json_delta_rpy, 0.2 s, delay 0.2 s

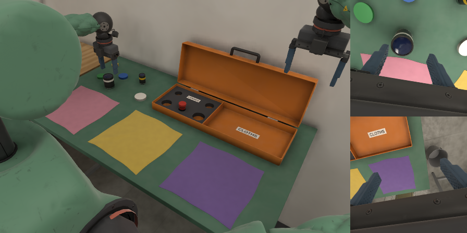R 731 -265 341, 0 0 -100, 0 -100 0, 110. L 721 538 101, 0 0 -100, -1 -100 0, 71. Camera -16 -333 714, 64 44 -63, 57 -82 1

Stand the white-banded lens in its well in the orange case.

{"right": {"position": {"x": 0.5, "y": 0.0, "z": -0.4}}, "left": {"position": {"x": -0.1, "y": 0.7, "z": -15.6}}}
